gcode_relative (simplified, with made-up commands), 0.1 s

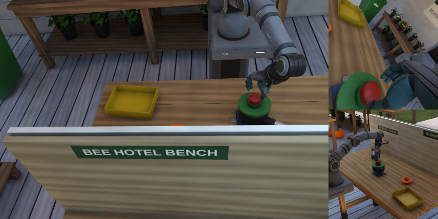R 514 47 150, 0 0 -100, -84 -55 0, 52, tips 13 7 104, 18 72 105, 3 72 105. Base. Camera 1263 -109 918, -65 -16 -74, -9 99 -13

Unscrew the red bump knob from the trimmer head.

G91 G1 X-0.4 Y0.5 Z-7.2 A0.0 B0.0 C0.0 S50.9
M100 (thumb) -0.1 2.2 0.0
M100 (index) 0.0 -1.4 -0.1
M100 (middle) 0.0 -1.6 0.0
